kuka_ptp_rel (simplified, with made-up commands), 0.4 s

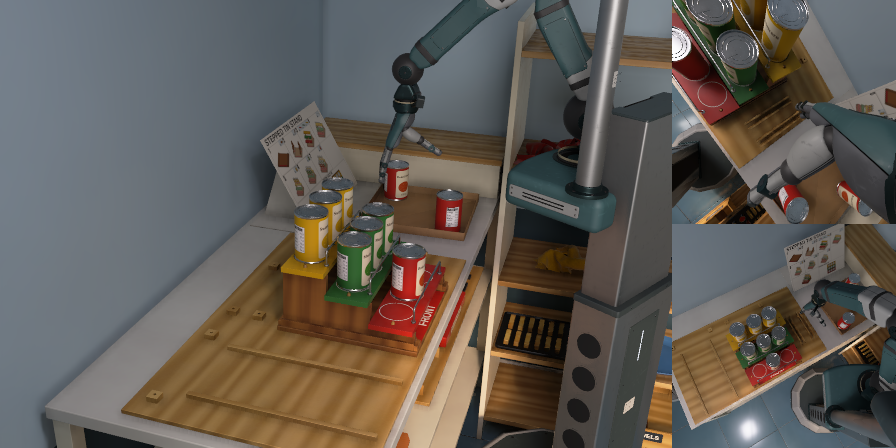R joints -33 20 116 44 -11, 383 219 281, -43 -42 -80, 58 55 -60, 96, tips 20 -13 123, 26 141 100, 4 145 109. Torso joints 805. Base. Camera -896 1641 969, 68 -61 -41, -67 -75 1

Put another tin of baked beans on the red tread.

PTP_REL {A1 9.18, A2 4.22, A3 -3.65, A4 -0.20, A5 6.97}
